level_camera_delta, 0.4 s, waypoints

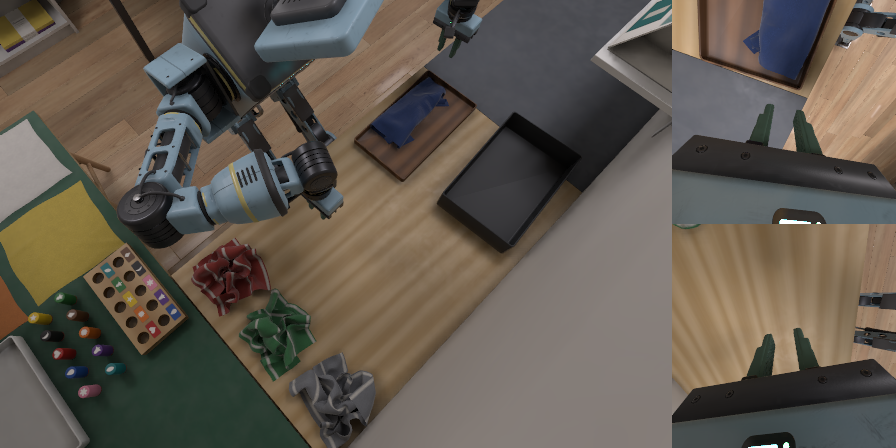R -41 855 333, 0 100 -2, -73 1 68, 28. L 315 889 834, 0 100 -1, -77 0 63, 29. Base. Camera 1004, 0 94 33, 100 0 0

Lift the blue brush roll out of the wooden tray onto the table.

R598510587495445497500 L522503459495452497500 B500500500
